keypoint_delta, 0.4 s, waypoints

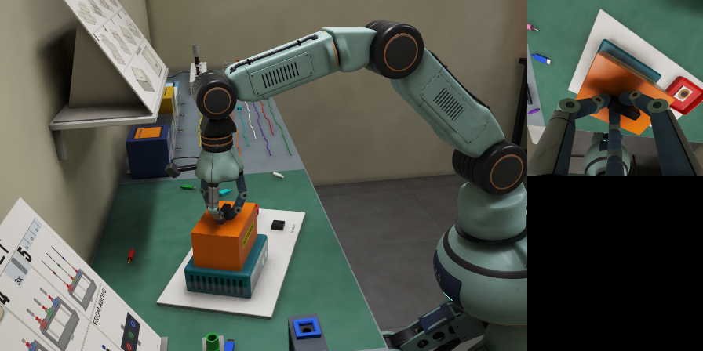R -103 503 906, -1 100 2, 23 -2 97, 14, tips 0 -16 145, 15 7 146, -12 6 146. Base. Camera 1469, -2 42 91, 100 4 0

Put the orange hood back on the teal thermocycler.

R500490500494500475506499525t500481501i515510500m482511500 B500500500
